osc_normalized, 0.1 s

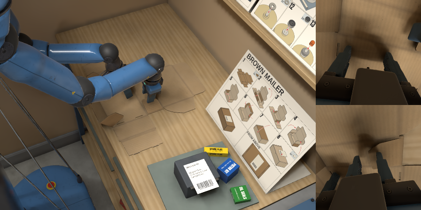R 555 -22 32, -1 23 -97, -1 -97 -23, 35. L 489 66 18, 24 1 -97, 5 -100 0, 73. Base. Camera 95 -1051 1255, 29 59 -75, 90 -43 1

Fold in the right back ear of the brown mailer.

[-0.002, -0.078, 0.049, -0.069, 0.046, 0.008, 0.36, 0.000, 0.000, 0.000, 0.000, 0.000, 0.000, -0.56, 0.000, 0.000, 0.000]
